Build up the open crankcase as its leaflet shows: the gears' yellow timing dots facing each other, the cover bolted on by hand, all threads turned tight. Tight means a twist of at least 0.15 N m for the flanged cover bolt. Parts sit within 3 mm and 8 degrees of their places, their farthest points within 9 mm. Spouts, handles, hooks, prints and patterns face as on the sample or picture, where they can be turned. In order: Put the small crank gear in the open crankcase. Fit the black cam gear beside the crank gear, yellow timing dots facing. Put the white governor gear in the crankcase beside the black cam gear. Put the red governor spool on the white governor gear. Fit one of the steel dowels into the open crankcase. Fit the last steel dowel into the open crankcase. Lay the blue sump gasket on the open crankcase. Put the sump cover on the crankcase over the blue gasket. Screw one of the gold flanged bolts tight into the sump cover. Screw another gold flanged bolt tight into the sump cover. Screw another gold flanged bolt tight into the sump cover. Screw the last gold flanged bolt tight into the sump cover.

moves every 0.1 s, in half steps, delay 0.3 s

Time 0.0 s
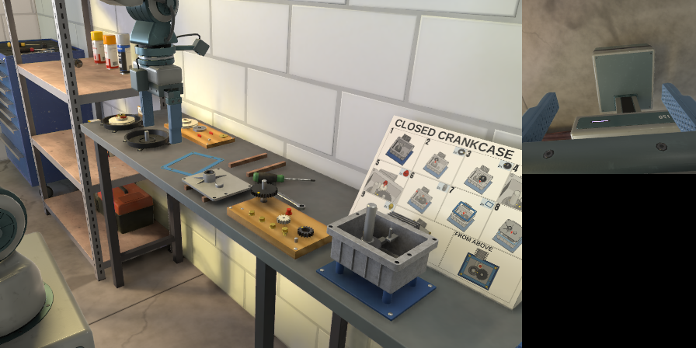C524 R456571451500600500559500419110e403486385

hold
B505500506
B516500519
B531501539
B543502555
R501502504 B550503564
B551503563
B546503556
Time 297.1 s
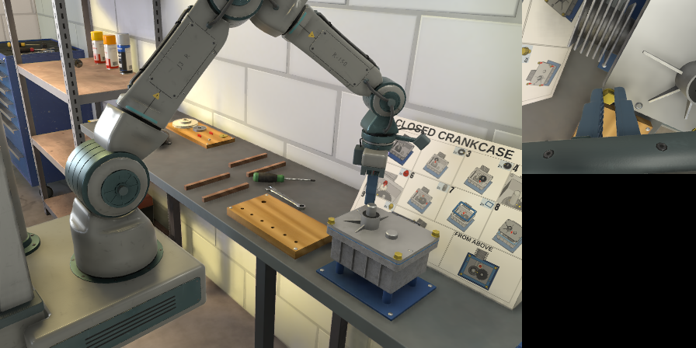C524 R564614468500600500450500413012e489510460

R500500497500610500500
R500500497500610500500
R500500497500610500500
R500500497500612500500
R500500497500612500500
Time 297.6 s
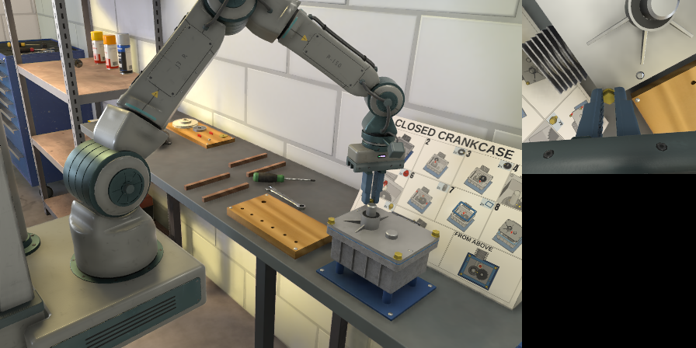C524 R564614468500600500400500496012e486514469

R500500497500604500500
R500500497500566500500
hold
hold
hold
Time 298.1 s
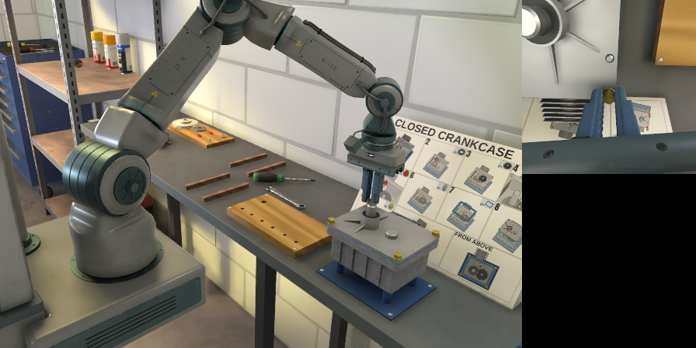C524 R564614468500600500434500575012e485518477

R500500497500500500510
hold
hold
hold
R498500501500474500500
R500500500500432500500
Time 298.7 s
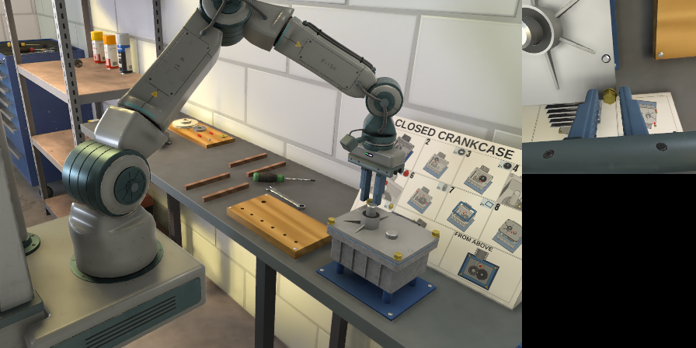C524 R564614468500600500436500577022e485519477

R500500500500402500500
R500500500500392500500e505482472
R500500500499390498500
R500500500500390500500
R500498500500390500500
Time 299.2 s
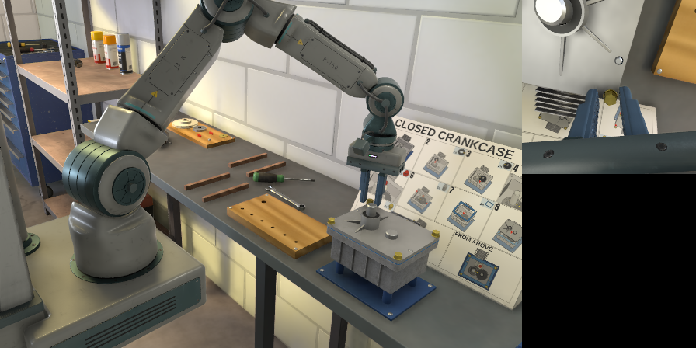C524 R564614468500600500406500535022e486515472

R500498500500390500500
R498500501500390500500
R500500500500390500500
R502500499500390500500
R500500500500390500500
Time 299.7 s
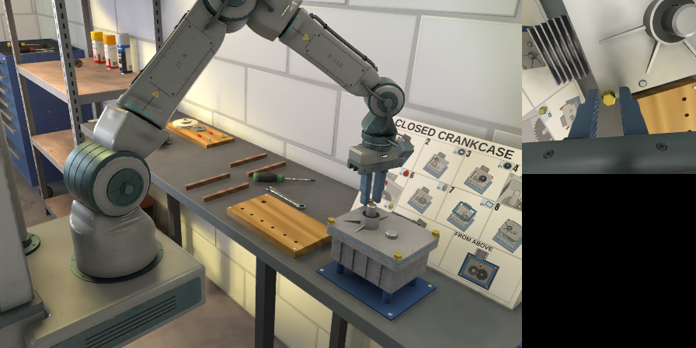C524 R564614468501600500420501439022e488511463

R500500500500390500500
R500500500500390500500
R500500500500390500500
R500498500500390500500
R500498500499390498500
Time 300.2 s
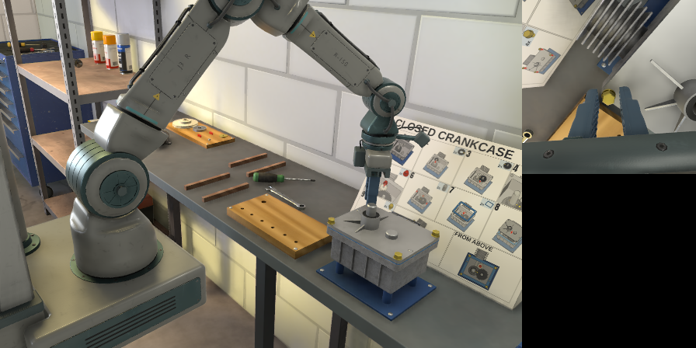C524 R564614468501600500509500400022e491508454

R500500500499390498500
R500500500500390500500
R499500498498390501500e509500477
R499500498500390500500
R498500501500390500500
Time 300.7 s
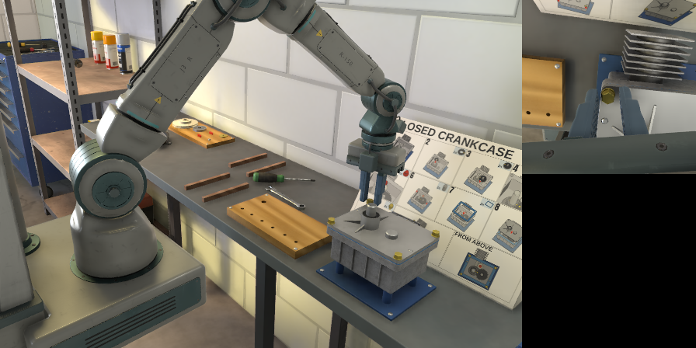C524 R564614468501600500589499454022e493507445

R502500499500390500500
R502500499500390500500
R500500500500390500500
R498500501500390500500
R500500500500414500500
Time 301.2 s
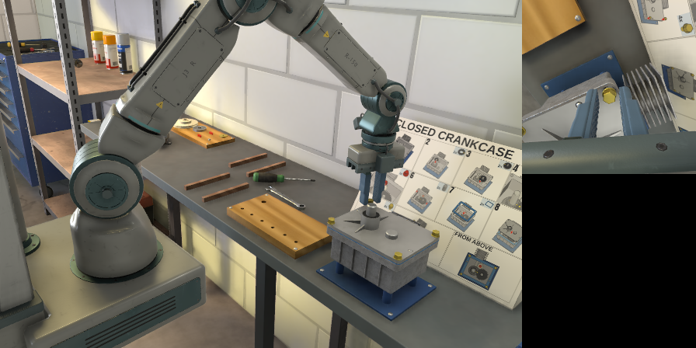C524 R564614468500600500586500551022e496507438

R500500500500458500500
hold
hold
R500500500500500500487
hold
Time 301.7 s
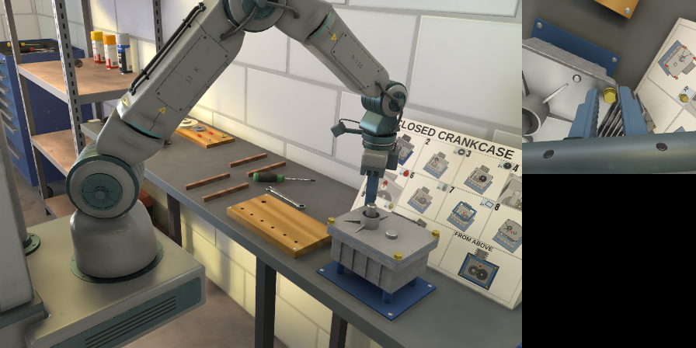C524 R564614468500600500534500594022e498508433

hold
hold
R500500497500524500496
R500500497500568500500
R499500498500600500500
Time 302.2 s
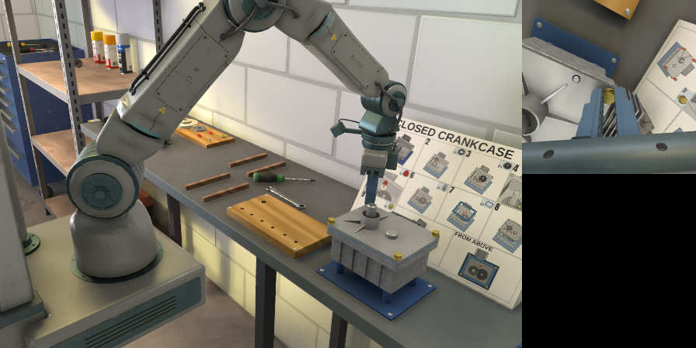C524 R564614468500600500533500594012e498508433

R500500500500610500500
R500500500500610500500
R499500498500610500500
R499500498500610500500
R500500497500610500500e488500536
